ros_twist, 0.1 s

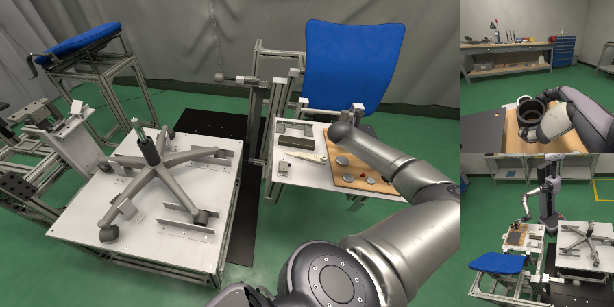R 190 -714 104, 9 -76 -65, -99 -12 0, 44, tips 13 10 104, 20 66 105, 5 67 105, -8 34 52. Base. Head -35 48. Camera 114 -48 584, 55 -38 -74, -57 -82 0

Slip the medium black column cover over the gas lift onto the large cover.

twist: {linear: {x: 0.135, y: 0.064, z: 0.201}, angular: {x: 0.01, y: 0.00, z: 0.33}}
gripper: {position: 0.030}
thumb: {thumb_x: 0.000, thumb_y: 0.000, thumb_z: 0.000}
index: {index_x: 0.000, index_y: 0.000, index_z: 0.000}
middle: {middle_x: 0.000, middle_y: 0.000, middle_z: 0.000}
ring: {ring_x: 0.000, ring_y: 0.000, ring_z: 0.000}
cmd_vel: {linear: {x: 0.000, y: 0.000}, angular: {z: 0.00}}
head: {pan: 0.00, tilt: 0.00}
